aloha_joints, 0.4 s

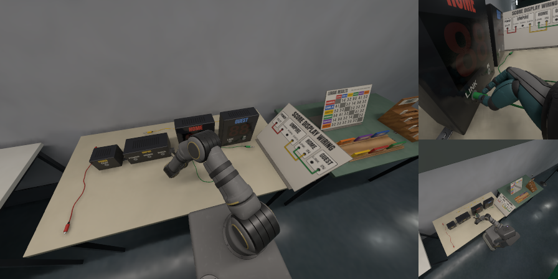R joints -19 61 20 97 80 -74 38, 540 127 52, 81 -2 -58, -2 -100 1, 1, tips 15 28 103, 15 46 105, 5 38 53. Torso joints 589. Base. Head -14 49. Camera 15 140 758, 64 -16 -76, -24 -97 0
[-0.326, 1.061, 0.352, 1.702, 1.393, -1.293, 0.662, 0.01, 0.015, 0.028, 0.103, 0.015, 0.046, 0.105, 0.005, 0.038, 0.053, 0.589, 0.000, 0.000, 0.000, -0.244, 0.857]

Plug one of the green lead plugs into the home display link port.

[-0.326, 1.065, 0.352, 1.701, 1.394, -1.291, 0.661, 0.22, 0.013, 0.018, 0.104, 0.013, 0.060, 0.105, 0.005, 0.037, 0.058, 0.589, 0.000, 0.000, 0.000, -0.242, 0.856]
